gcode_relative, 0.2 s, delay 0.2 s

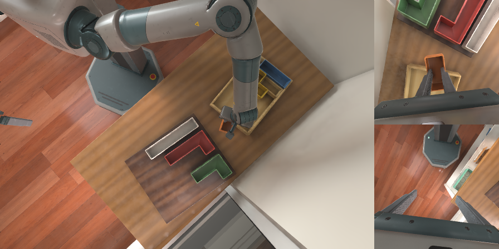R 442 -13 295, 0 0 -100, 0 100 0, 128. L 107 766 116, 1 0 -100, 6 -100 0, 27. Base. Camera 282 621 1128, -8 -2 -100, -40 92 1

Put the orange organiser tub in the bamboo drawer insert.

T2 G91 G1 X-36.2 Y19.8 Z-7.6 A0.1 B-0.1 C-5.7 S30.1
